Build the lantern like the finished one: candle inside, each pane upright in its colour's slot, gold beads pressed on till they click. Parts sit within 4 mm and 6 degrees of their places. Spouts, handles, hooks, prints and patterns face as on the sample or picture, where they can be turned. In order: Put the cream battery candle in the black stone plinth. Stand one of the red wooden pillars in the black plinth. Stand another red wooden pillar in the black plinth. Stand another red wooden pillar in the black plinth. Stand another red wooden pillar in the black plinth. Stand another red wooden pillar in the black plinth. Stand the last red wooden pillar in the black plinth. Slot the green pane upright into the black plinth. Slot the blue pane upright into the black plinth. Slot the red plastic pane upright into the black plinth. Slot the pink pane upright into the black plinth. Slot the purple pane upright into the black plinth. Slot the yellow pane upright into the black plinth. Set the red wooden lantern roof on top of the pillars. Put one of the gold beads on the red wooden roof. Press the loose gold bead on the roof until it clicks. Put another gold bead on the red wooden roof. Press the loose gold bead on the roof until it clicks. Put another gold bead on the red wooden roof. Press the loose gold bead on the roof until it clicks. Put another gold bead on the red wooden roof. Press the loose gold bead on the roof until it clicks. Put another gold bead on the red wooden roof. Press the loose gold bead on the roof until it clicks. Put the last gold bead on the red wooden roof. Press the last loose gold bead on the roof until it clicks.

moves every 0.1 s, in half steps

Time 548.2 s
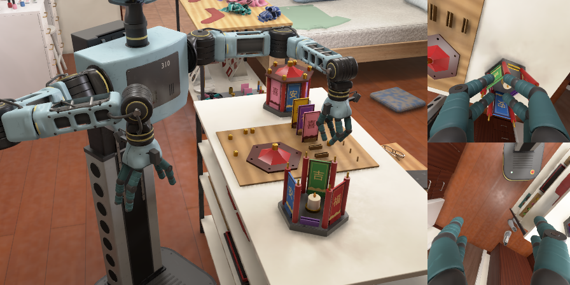C531 R463667475500600500567500574111t519434631i519566631m481566631r481434631e387623472 L592687569500600499553499415013t519515631i519486631m481485631r481514631e558636638

L503498650502518500500
L501502650502518500500
L501508650502518500500
L501512648502518502500
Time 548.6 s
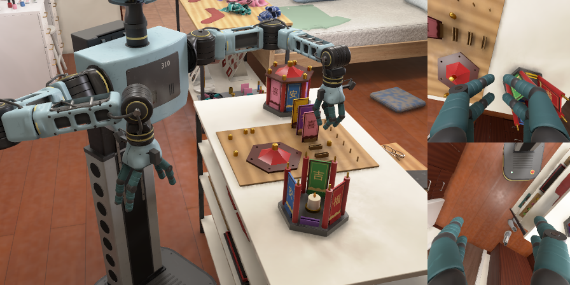C531 R463667475500600500567500574111t519434631i519566631m481566631r481434631e387623472 L593687592500600500544500410013t519515631i519486631m481485631r481514631e550635657

L503516646500518502500
L503520644500518500500
L503526644500518500500
L501530644502518500500e435498567
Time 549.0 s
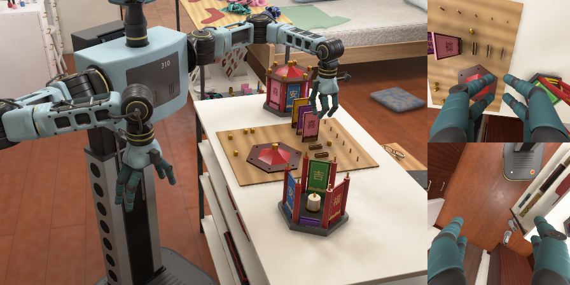C531 R463667475500600500567500574111t519434631i519566631m481566631r481434631e387623472 L594690615500600499535499406013t519515631i519486631m481485631r481514631e540635671

L501532644502518500500e437498559
L501536642502518500500e438500551
L503540638502518500500e444500543
L502542628502516500500
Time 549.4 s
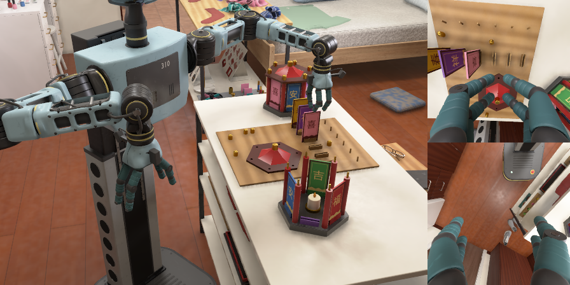C531 R463667475500600500567500574111t519434631i519566631m481566631r481434631e387623472 L594696638500600500526500403013t519515631i519486631m481485631r481514631e530634679

L501542608
L500538584
L499532554500502498500
L498524532
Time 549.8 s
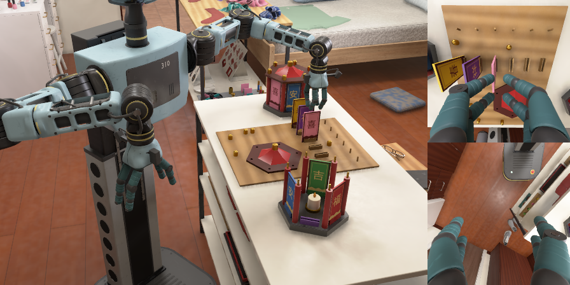C531 R463667475500600500567500574111t519434631i519566631m481566631r481434631e387623472 L594702653499600500521500402013t519515631i519486631m481485631r481514631e525634682

L497516514
hold
L498504502
L498502500
